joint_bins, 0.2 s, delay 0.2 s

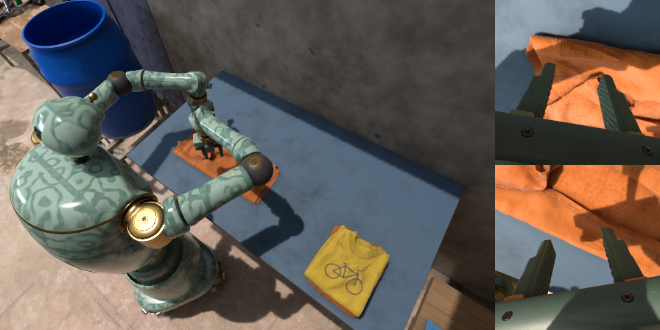R joints 104 29 -98 112 -121 101 7, 437 -91 116, 0 -1 -100, 70 -71 0, 50. L joints 97 17 -93 72 126 -106 -91, 560 84 89, -9 -1 -100, 1 -100 1, 46. Torso joints 268. Base. Camera 80 -626 1020, 37 37 -85, 61 -79 -8

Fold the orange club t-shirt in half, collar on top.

122 107 131 122 117 131 170 116 127 133 128 132 126 129 127 107 128 128 128 128
